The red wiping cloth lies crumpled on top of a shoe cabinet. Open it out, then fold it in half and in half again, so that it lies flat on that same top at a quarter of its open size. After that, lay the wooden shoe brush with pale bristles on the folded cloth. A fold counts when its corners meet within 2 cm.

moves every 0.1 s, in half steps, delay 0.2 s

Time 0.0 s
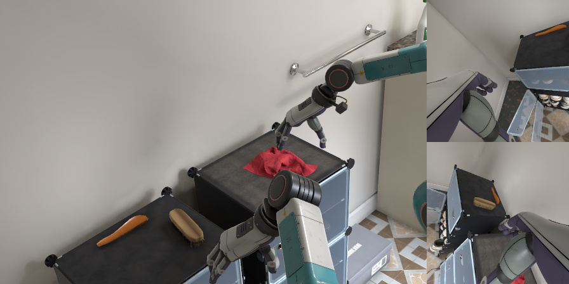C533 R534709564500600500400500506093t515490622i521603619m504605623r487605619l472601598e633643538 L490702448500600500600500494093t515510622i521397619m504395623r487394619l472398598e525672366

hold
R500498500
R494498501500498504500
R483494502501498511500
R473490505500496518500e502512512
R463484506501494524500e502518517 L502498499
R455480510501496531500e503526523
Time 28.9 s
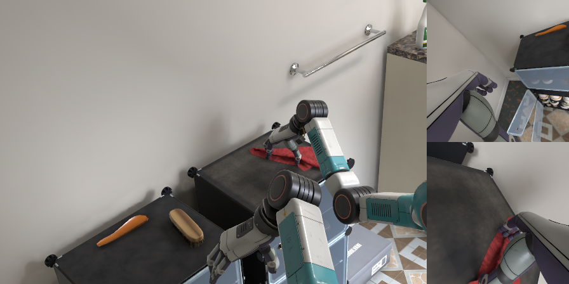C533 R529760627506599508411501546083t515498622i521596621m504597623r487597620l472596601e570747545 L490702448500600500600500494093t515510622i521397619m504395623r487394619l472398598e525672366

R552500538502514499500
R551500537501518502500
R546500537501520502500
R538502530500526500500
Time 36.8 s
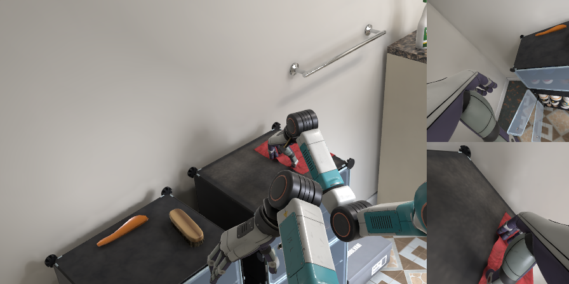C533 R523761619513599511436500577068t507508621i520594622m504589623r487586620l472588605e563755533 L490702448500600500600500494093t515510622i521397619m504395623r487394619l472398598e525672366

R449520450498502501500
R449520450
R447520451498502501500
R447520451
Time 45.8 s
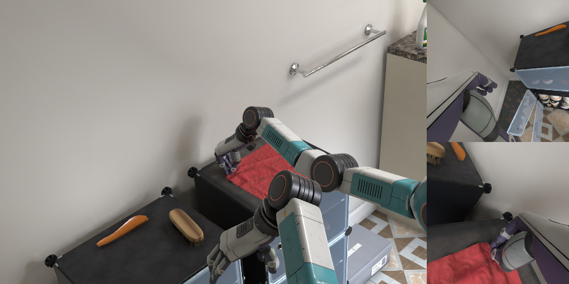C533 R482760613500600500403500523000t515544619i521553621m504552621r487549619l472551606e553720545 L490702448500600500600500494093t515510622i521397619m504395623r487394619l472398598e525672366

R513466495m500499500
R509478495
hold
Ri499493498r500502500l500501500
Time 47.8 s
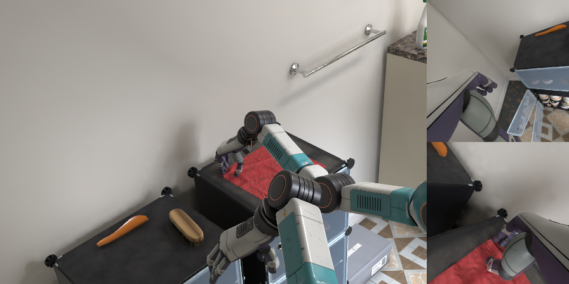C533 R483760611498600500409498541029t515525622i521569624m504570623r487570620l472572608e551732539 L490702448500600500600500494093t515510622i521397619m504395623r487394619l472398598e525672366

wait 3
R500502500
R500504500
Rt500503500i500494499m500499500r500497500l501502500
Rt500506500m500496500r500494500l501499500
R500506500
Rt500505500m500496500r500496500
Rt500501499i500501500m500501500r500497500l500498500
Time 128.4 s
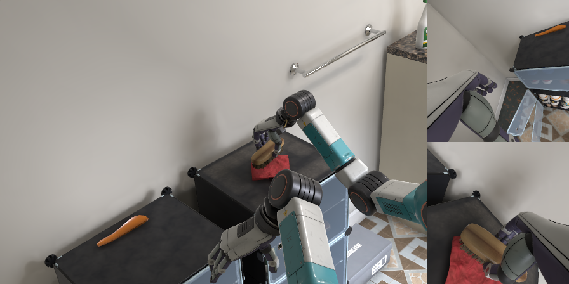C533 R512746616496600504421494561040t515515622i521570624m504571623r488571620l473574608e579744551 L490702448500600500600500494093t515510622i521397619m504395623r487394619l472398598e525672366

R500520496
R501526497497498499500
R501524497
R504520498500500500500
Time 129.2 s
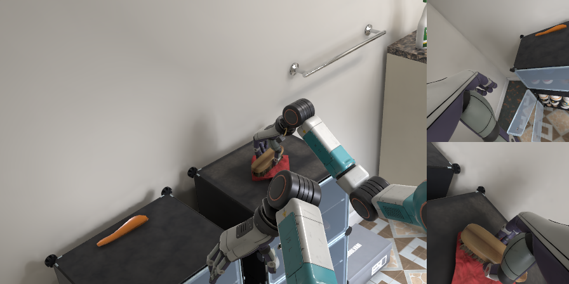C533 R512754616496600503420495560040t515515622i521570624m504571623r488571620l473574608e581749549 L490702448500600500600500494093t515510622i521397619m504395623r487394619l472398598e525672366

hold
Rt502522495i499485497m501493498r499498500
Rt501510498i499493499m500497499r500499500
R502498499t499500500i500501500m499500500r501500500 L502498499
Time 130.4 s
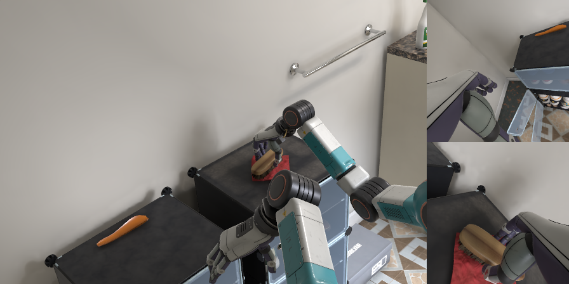C533 R512754616496600503420495560051t515510622i521577624m504577623r488577620l473579607e581749549 L490702448500600500600500494093t515510622i521397619m504395623r487394619l472398598e525672366

Rt500497500
L501498497
R502478499t500502500
R502450499t500503500
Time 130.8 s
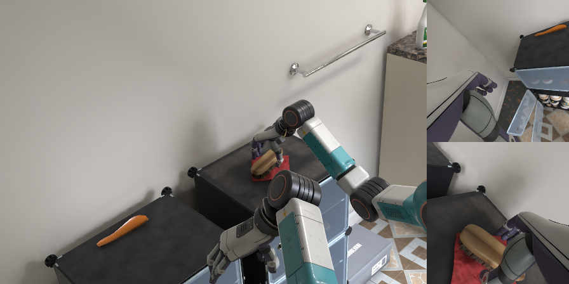C533 R512754615496600503420495560070t515503622i521589623m504589623r487590620l473589604e581749549 L490702448500600500600500494093t515510622i521397619m504395623r487394619l472398598e525672366

R504434498t500502500
R506432495
R514434484501494502500
R524438467502486504500 L499500498
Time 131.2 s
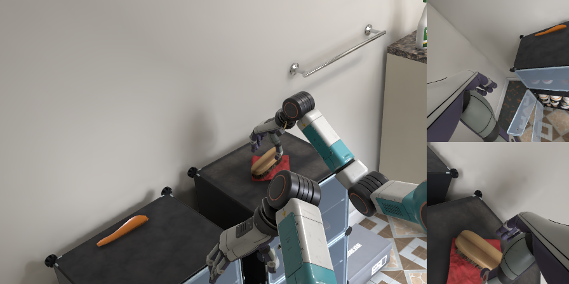C533 R513741615496600503420495560068t515506622i521589623m504589623r487590620l473589604e579742553 L491702448500600500600500494093t515510622i521397619m504395623r487394619l472398598e525672366

R539440450503480505500
R553444436504476507500
R560446428504474507500
R562448429504474507500 L500500500
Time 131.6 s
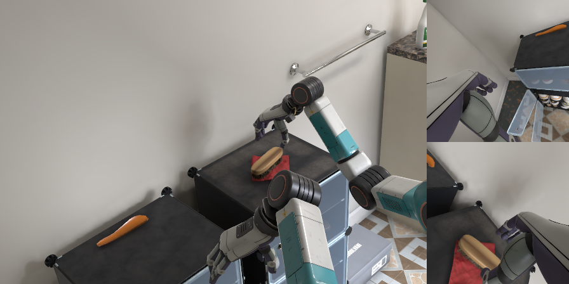C533 R519729607492600505414491551068t515506622i521589622m504589623r487590620l473589604e582743553 L490702448500600500600500494093t515510622i521397619m504395623r487394619l472398598e525672366

R546462449501482506500
R521486480498492501500
hold
hold
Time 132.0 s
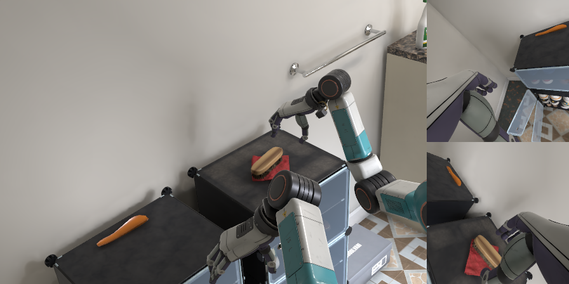C533 R529720594486599506408485537068t515506622i521589622m504589623r487590620l473589604e584745553 L490702448500600500600500494093t515510622i521397619m504395623r487394619l472398598e525672366

R502498499
hold
hold
hold
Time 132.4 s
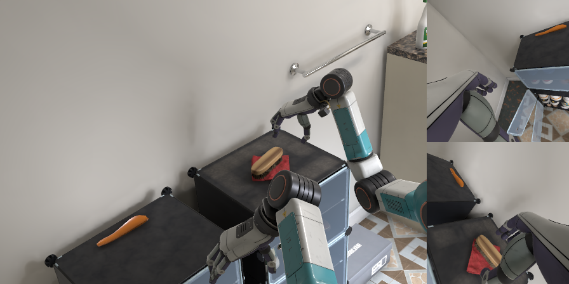C533 R530720594487599505408486536068t515506622i521589622m504589623r487590620l473589604e584745553 L490702448500600500600500494093t515510622i521397619m504395623r487394619l472398598e525672366

hold
hold
hold
L502498499
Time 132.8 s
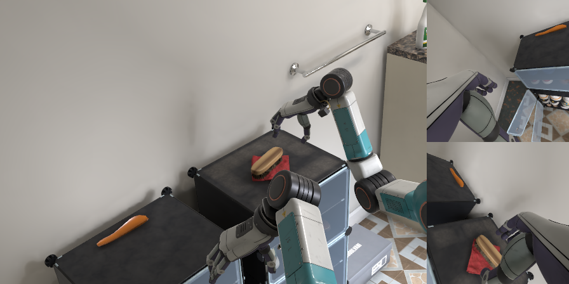C533 R529720594487599505408486536068t515506622i521589622m504589623r487590620l473589604e584745553 L490702448500600500600500494093t515510622i521397619m504395623r487394619l472398598e525672366

R500500500
hold
hold
hold
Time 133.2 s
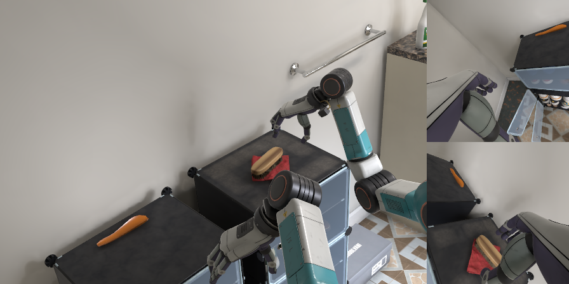C533 R529720594487599505408486536068t515506622i521589622m504589623r487590620l473589604e584745553 L490702448500600500600500494093t515510622i521397619m504395623r487394619l472398598e525672366

L500500500
hold
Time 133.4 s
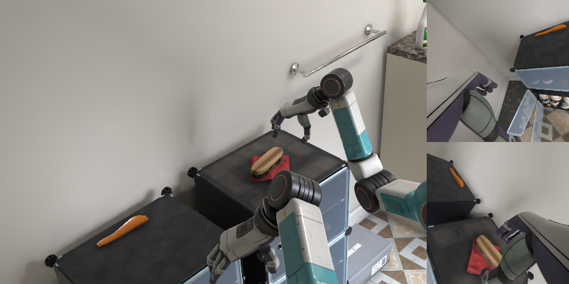C533 R530720594487599505408486536068t515506622i521589622m504589623r487590620l473589604e584745553 L490702448500600500600500494093t515510622i521397619m504395623r487394619l472398598e525672366

L502498499
done
